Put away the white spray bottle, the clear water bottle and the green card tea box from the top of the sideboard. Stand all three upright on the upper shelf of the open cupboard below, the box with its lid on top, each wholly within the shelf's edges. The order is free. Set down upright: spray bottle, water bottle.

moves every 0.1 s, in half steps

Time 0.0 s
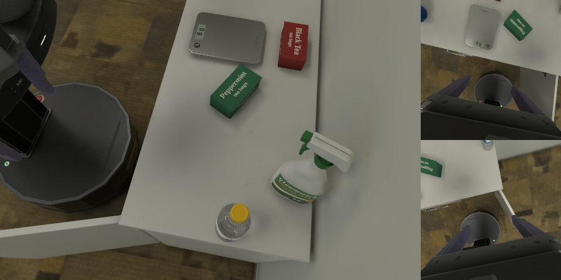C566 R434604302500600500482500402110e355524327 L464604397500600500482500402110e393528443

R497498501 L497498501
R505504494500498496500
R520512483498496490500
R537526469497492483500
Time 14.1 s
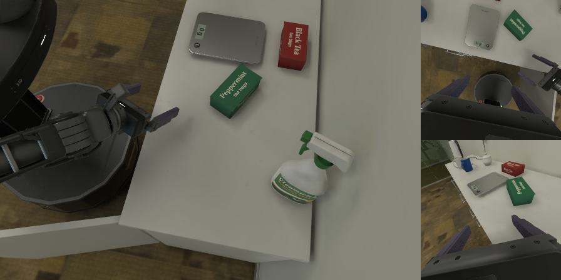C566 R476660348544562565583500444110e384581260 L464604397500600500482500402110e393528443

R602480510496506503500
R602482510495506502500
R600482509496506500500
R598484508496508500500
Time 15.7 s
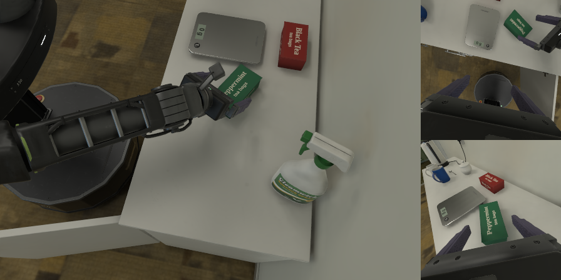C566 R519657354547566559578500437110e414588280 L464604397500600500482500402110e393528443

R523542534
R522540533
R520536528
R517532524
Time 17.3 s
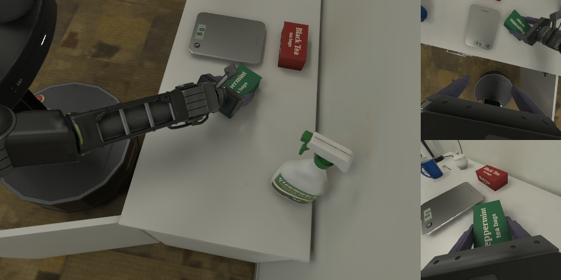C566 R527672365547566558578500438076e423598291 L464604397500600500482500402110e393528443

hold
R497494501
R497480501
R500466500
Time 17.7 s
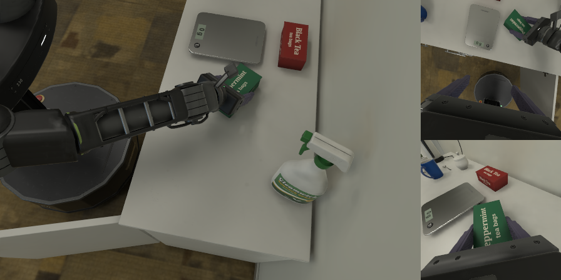C566 R527670365547566558578500437074e423597291 L464604397500600500482500402110e393528443

R500464500
R497468501
R497482501
hold
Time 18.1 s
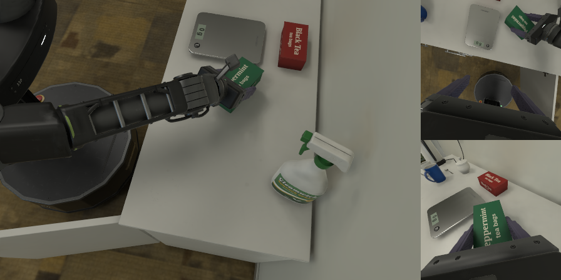C566 R527664365547566558578500437074e422593291 L464604397500600500482500402110e393528443

hold
R498498499
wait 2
R498498499
hold
R498498499
hold
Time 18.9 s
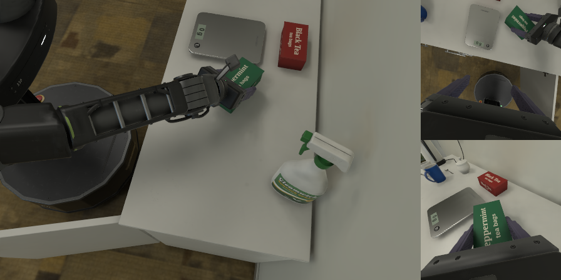C566 R527664365547566558578500438074e422593291 L464604397500600500482500402110e393528443

R496498500
R479496506
R461494512500498500500
R437492520500496500500
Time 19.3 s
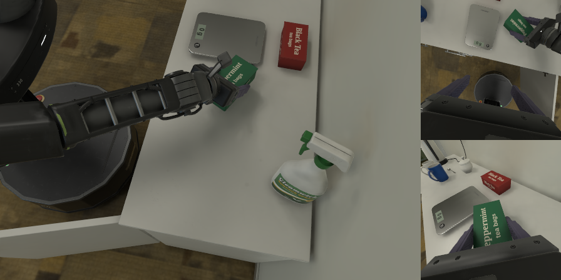C566 R521663367547566559579500438074e421590289 L464604397500600500482500402110e393528443

R416492526500494500500
R403492530500494500500
R397492532502494501500
R395492533502494501500
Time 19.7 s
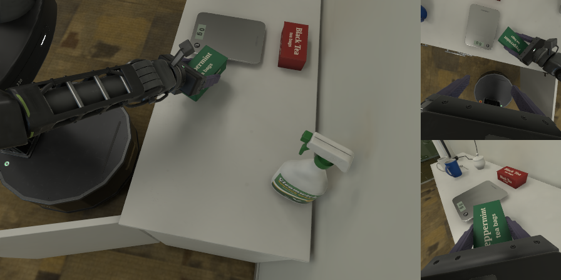C566 R500662374545566561581500441074e414577285 L464604397500600500482500402110e393528443

R395494533499494502500
R395498533499494502500
R396502531
R395506528500496500500
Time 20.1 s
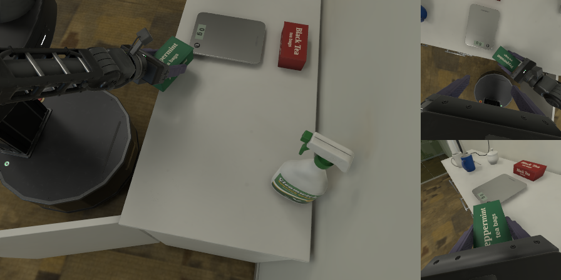C566 R477662381543566562582500443074e409561290 L464604397500600500482500402110e393528443

R396512527500496500500
R400520522
R407530517
R424544509499502502500
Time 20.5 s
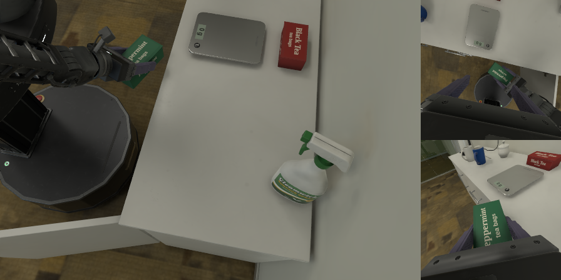C566 R458666385542566563583500444074e408552300 L464604397500600500482500402110e393528443

R445560502499506502500
R475576497500514500500
R501590494500522500500
R522596491498526499500
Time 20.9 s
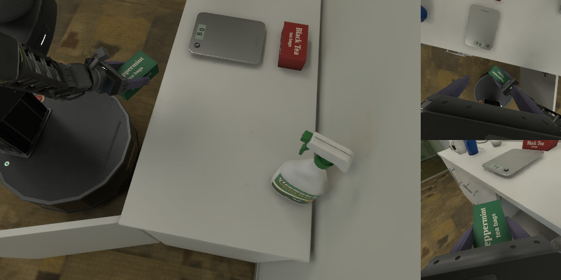C566 R453686384549566557575501434074e419562307 L464604397500600500482500402110e393528443

R539596493498528499500
R552592494498530499500
R559588493500530500500
R563586491500530500500
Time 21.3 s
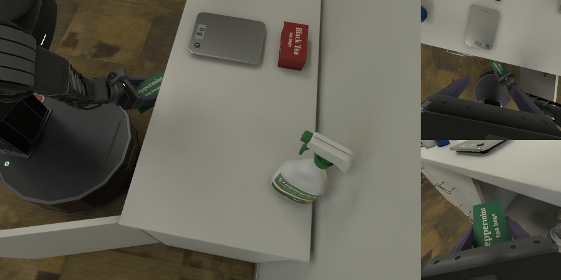C566 R465706383560566545559500420074e429582316 L464604397500600500482500402110e393528443

R567584491500530500500
R568580489500530500500
R569578487500530500500
R572576484500530500500
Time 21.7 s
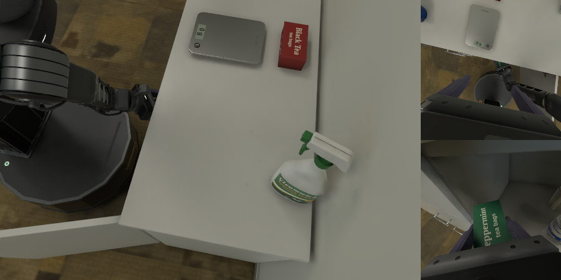C566 R478723380568566532543500410074e433601323 L464604397500600500482500402110e393528443

R575574479500528500500
R578568474500526500500
R578560467500526500500
R577550462500524500500e487564514
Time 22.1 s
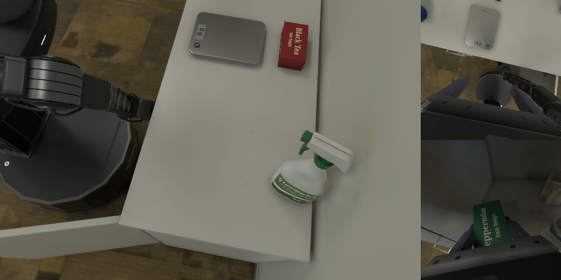C566 R496740373573566516521500402074e431617329 L464604397500600500482500402110e393528443

R571538459500518500500
R560528465502514501500
R545520471502512501500
R532518480501508498500
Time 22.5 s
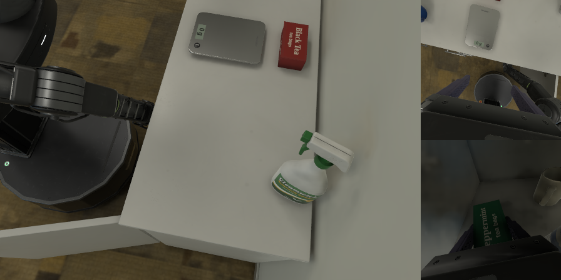C566 R508747366574566508511500401074e428627331 L464604397500600500482500402110e393528443

R524518487501506498500
R516520490500504500500
R511520492
R506522496500502500500
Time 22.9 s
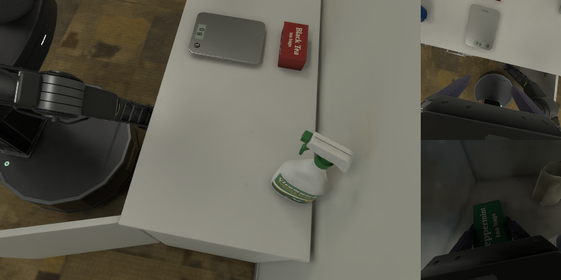C566 R511751364575566507509500400074e425634333 L464604397500600500482500402110e393528443

R501522498
R498512499
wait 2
R498500499500500500528
hold
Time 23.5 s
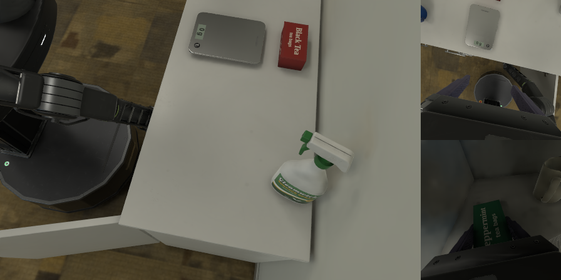C566 R512754364575566506509500400074e423638334 L464604397500600500482500402110e393528443

hold
hold
hold
hold
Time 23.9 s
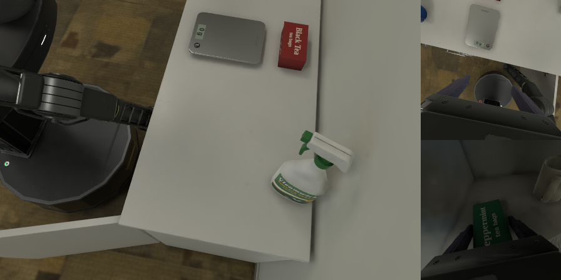C566 R512755364575566506509500400096e423638334 L464604397500600500482500402110e393528443

hold
R500498500
R494492499
R480480499
